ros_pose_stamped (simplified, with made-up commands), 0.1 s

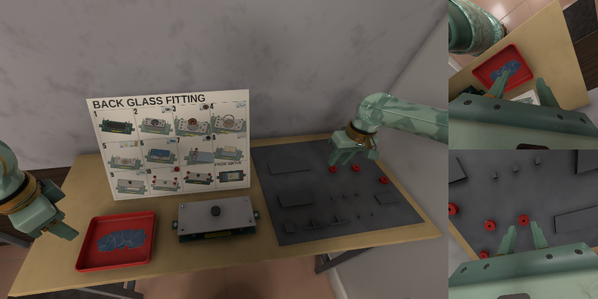R 493 -422 50, 1 1 -100, 0 100 1, 31. L 346 317 128, -1 0 -100, 71 71 -1, 56. Base. Head -7 49. Camera 153 -9 547, 66 -8 -75, -12 -99 0
right_pose: {position: {x: 0.4928, y: -0.4218, z: 0.0505}, orientation: {x: 0.002, y: 1.000, z: 0.004, w: 0.004}}
right_gripper: {position: 0.0312}
left_pose: {position: {x: 0.3461, y: 0.3168, z: 0.1284}, orientation: {x: -0.381, y: -0.924, z: 0.003, w: 0.006}}
left_gripper: {position: 0.0564}
base: {forward: 0.0000, left: 0.0000, turn_left: 0.000}
head: {pan: -0.119, tilt: 0.849}

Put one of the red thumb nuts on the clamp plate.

right_pose: {position: {x: 0.4916, y: -0.4210, z: 0.0458}, orientation: {x: 0.002, y: 1.000, z: 0.004, w: 0.004}}
left_pose: {position: {x: 0.3460, y: 0.3169, z: 0.1283}, orientation: {x: -0.381, y: -0.924, z: 0.003, w: 0.006}}
base: {forward: -0.0001, left: 0.0000, turn_left: 0.000}
